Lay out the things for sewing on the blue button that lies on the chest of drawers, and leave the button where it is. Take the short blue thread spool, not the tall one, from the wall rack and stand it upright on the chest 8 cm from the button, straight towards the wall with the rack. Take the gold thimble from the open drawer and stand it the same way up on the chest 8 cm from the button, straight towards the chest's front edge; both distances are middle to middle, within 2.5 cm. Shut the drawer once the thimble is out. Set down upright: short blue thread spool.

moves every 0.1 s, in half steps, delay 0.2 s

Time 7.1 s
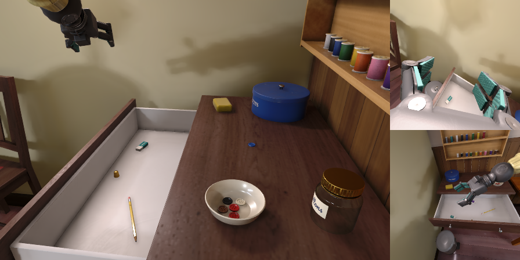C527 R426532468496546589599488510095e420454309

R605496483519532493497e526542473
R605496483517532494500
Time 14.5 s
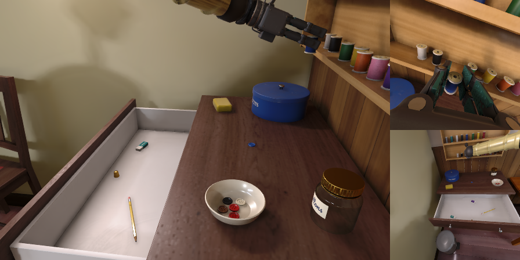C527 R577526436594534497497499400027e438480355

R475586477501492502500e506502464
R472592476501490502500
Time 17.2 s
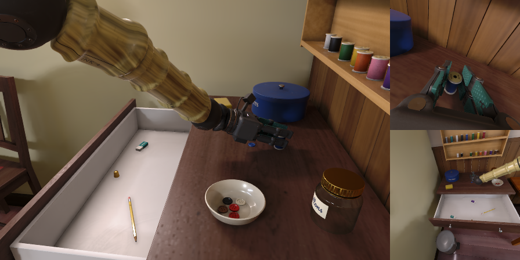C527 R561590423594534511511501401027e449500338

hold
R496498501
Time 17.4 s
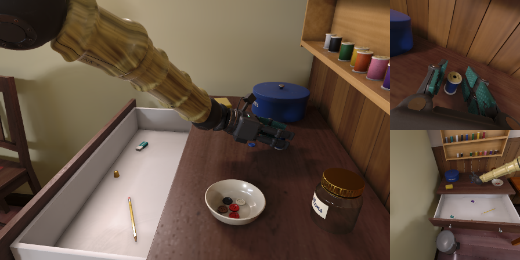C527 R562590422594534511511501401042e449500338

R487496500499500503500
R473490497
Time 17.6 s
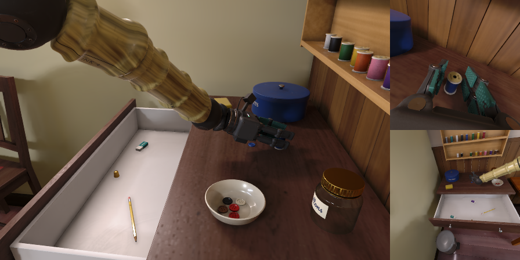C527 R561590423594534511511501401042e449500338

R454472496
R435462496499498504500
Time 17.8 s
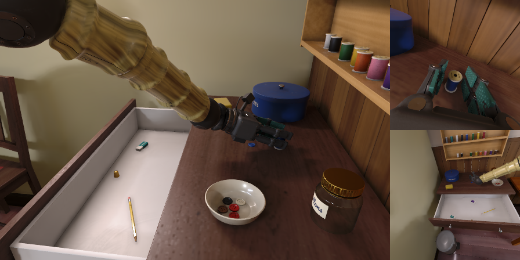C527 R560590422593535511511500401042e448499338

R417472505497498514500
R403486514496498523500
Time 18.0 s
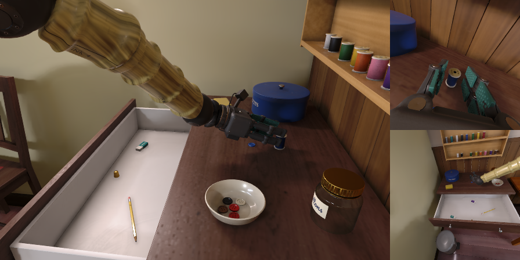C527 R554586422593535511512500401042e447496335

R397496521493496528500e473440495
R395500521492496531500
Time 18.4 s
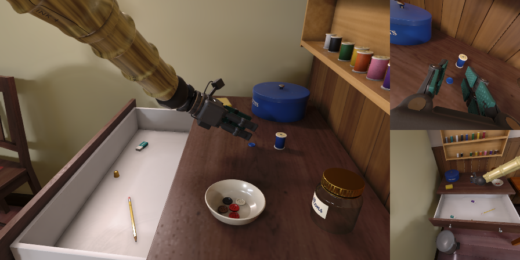C527 R533584425585551512515499401042e442484331

R394502524493496534500
R392502525493496532500
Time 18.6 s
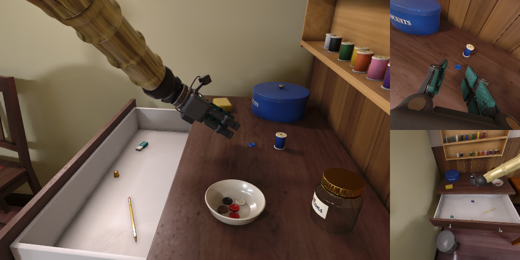C527 R521584427578561512516498401042e439478331

R390502525493496532500
R391502523493496534500
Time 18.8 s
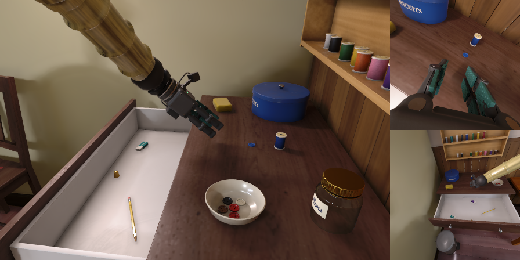C527 R509584429570570512518498402042e437474331

R391502523493496534500
R391502523493496532500
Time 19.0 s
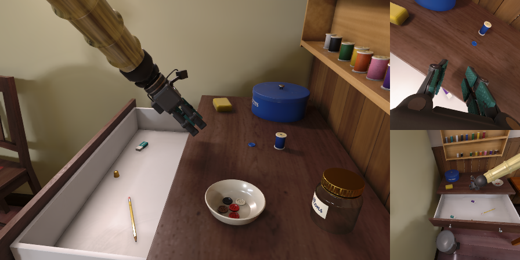C527 R497584432561578511520497402042e435470331

R389502523491496533500
R389502523491496535500
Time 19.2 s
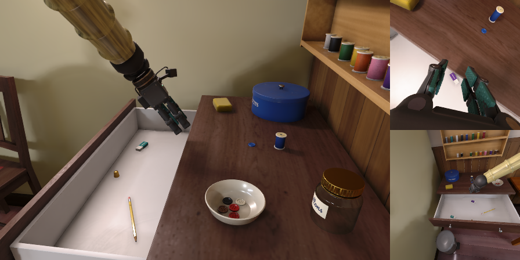C527 R485584434551585509522498402042e433468331

R389502523493496534500
R394502524493496534500
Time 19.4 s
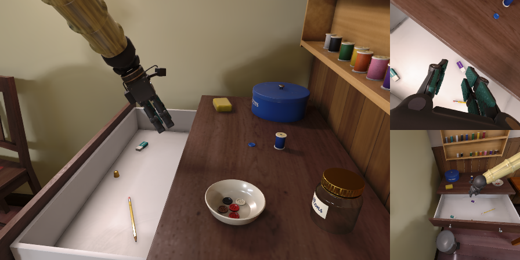C527 R473585437540591507524497403042e433467332

R391508523493496534500
R395520521495496532500
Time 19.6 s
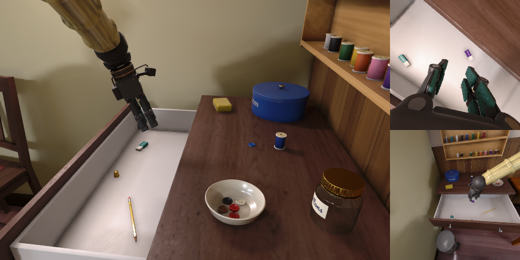C527 R461585439529596505525498403042e433467333

R409546518495496527500
R430570517496496523500
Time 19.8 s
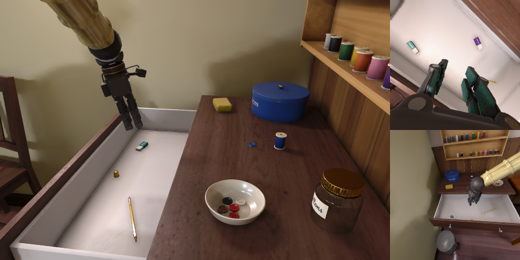C527 R450586441517598503527499404042e434468335

R457592511497498514500
R482600504498500507500
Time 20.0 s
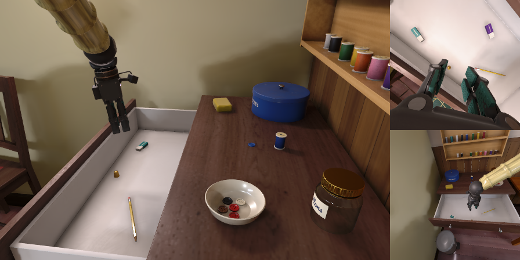C527 R440592443508600502529499404042e435471338

R494596500
R498584501
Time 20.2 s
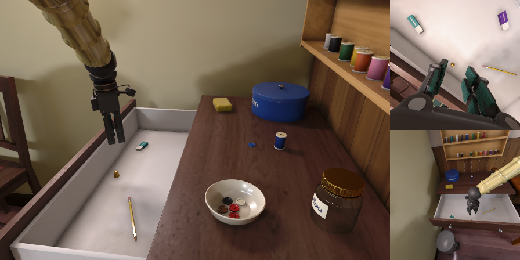C527 R437602444504600500529499404042e438476343

R500560500
R498534501
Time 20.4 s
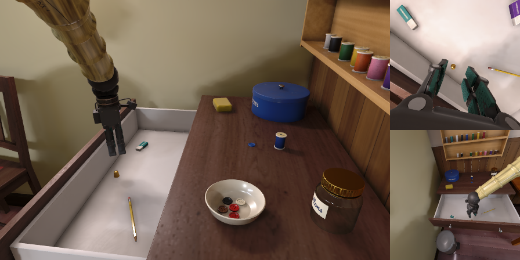C527 R437613444503600500529499404042e440481347

R498512501
hold
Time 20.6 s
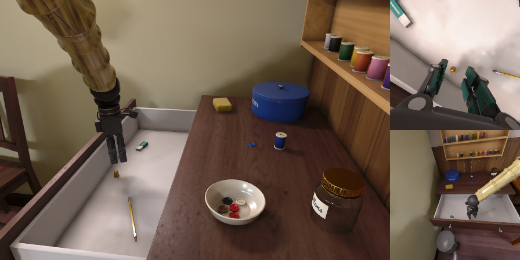C527 R437619444503600500529499404042e442485350

hold
R500512500500498500495
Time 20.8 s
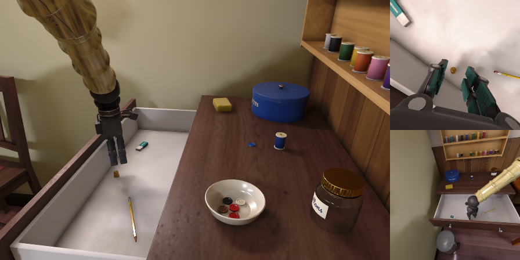C527 R436619444503600500529500404042e442486351

R500524500502498499492
R498536501
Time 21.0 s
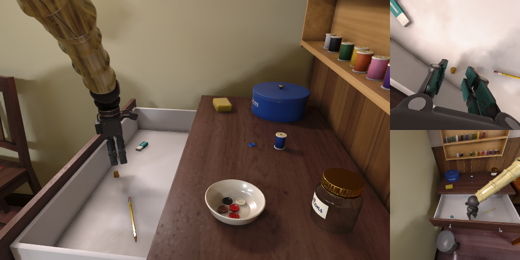C527 R436619444503600501529500404042e442486351

R498544501500498500500
R500540500
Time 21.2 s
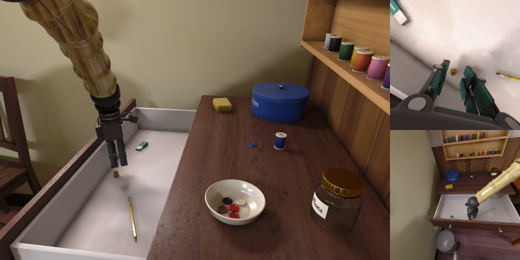C527 R436623444503600501530500405034e442487351

R500532500
R500524500
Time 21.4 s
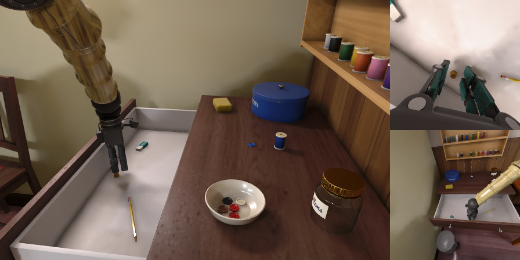C527 R436628444503600501531500405034e443490354

R501518502
R499510503
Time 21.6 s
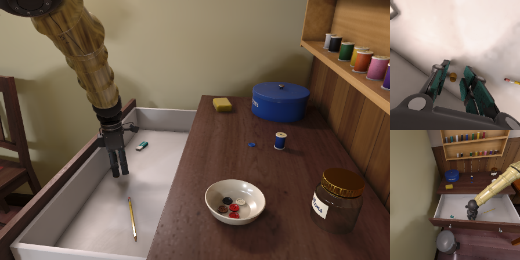C527 R436631444503600501531500405034e444492355

R498504501
hold
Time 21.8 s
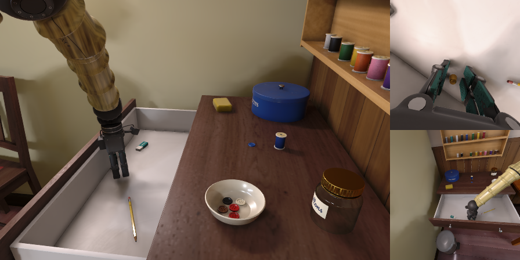C527 R437633444503600501531500405034e444493356

R500498500499500498477
hold
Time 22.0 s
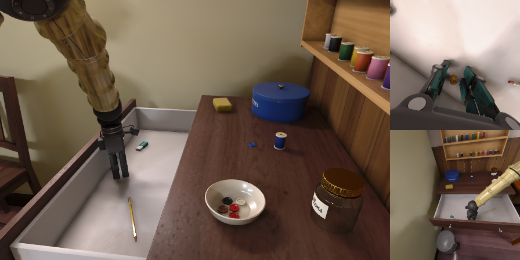C527 R436634444503600501531500405034e444493356

hold
hold
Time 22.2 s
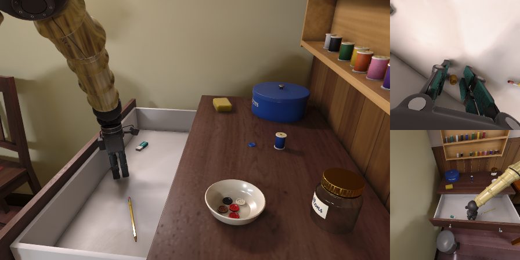C527 R436633444504600501531500405026e444493357

R500500500
R500488500500500500494
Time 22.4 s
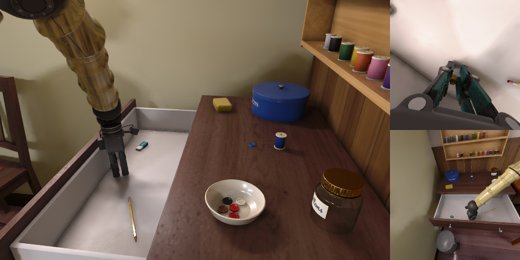C527 R436633444504600501531500405016e444493357

R500474500
R502454499
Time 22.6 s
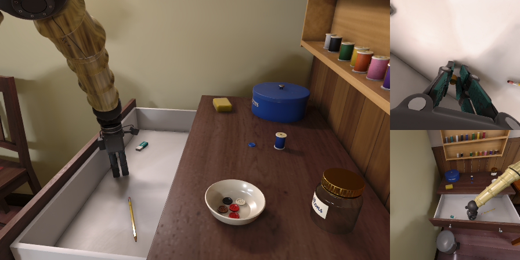C527 R436633444504600501531500405016e444493357

R502442499
R502448499
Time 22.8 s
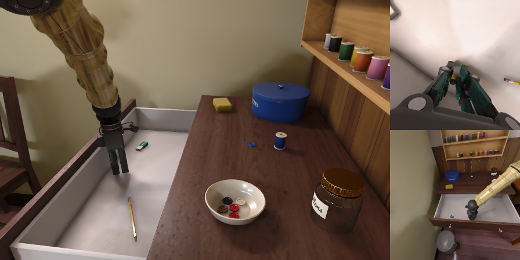C527 R437630444504600501531500405016e443491356

R502466499
R500484500
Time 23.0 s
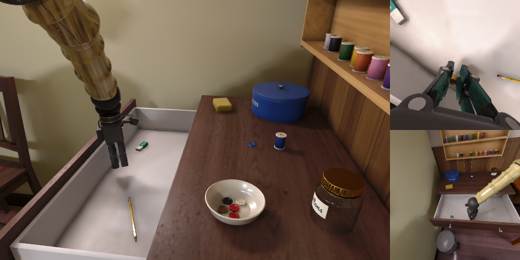C527 R437623444504600501531500405016e443488353

hold
hold
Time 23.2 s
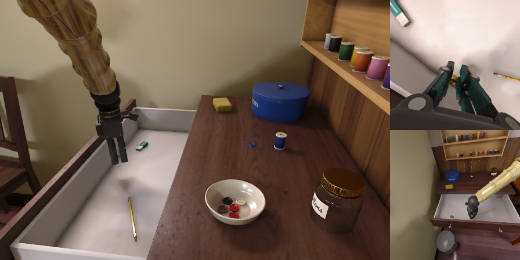C527 R437620444504600501531500405016e442486351

hold
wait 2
R502500499
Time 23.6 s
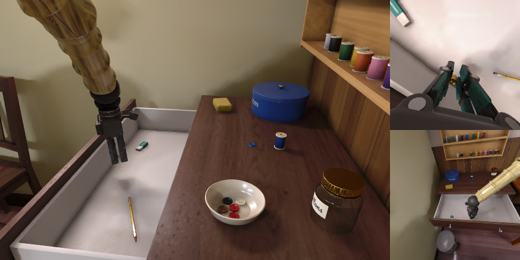C527 R437620444504600501531500405016e442486351

hold
hold
hold
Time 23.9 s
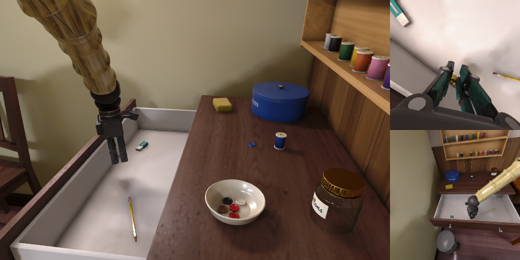C527 R437620444504600501531500405016e442486351

R501488502
R501474502
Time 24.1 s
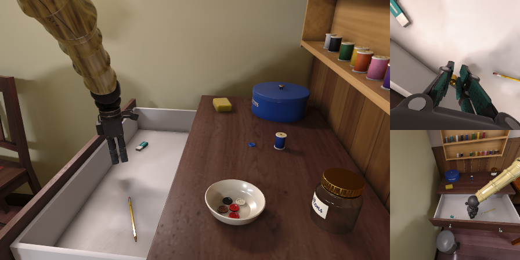C527 R437620444504600501531500405016e442486351

R502450499
R504426499
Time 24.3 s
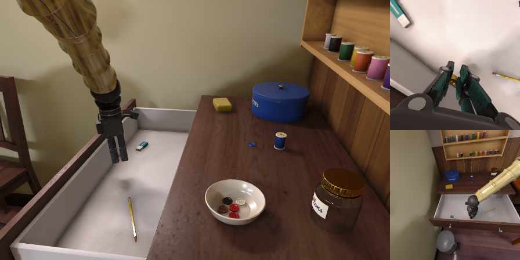C527 R438618444504600501531500405016e442485350

R504410501
R508402499
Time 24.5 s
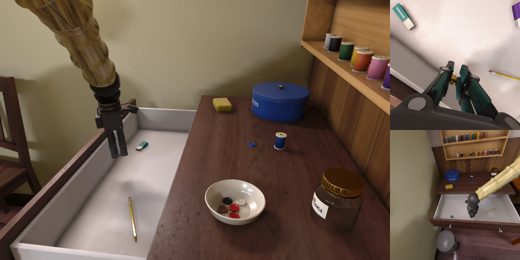C527 R438612444504600501531500405016e441483348

R522402496
R540412494501500502500
